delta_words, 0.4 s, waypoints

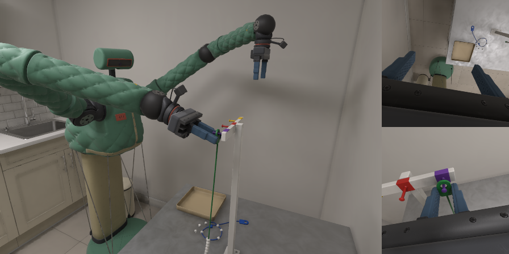R 67 189 557, 84 34 -42, -45 0 -89, 24. L 310 49 998, 0 100 0, -52 0 -85, 110. Camera 657, 0 28 96, 100 -1 0

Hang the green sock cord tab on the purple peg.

R right 2 down 2 near 2 tipaway 0 close 24 L right 0
